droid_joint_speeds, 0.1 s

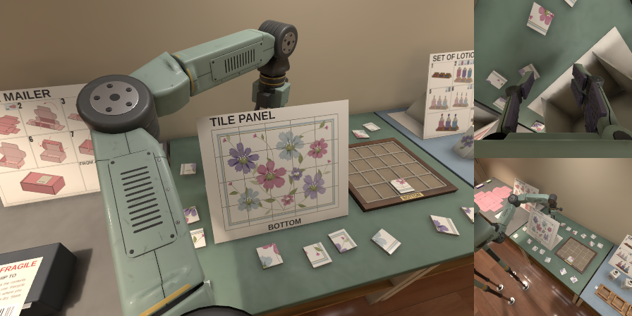R joints -20 113 88 83 68 95 -17, 736 -226 133, 0 0 -100, -73 -68 0, 62. Torso joints 598. Base. Camera 237 -19 514, 72 -17 -68, -23 -97 0

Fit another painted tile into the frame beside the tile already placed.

[-0.45, -0.16, 0.09, 0.29, 0.13, -0.18, -0.91, 0.49, 0.026, 0.000, 0.000, 0.00]
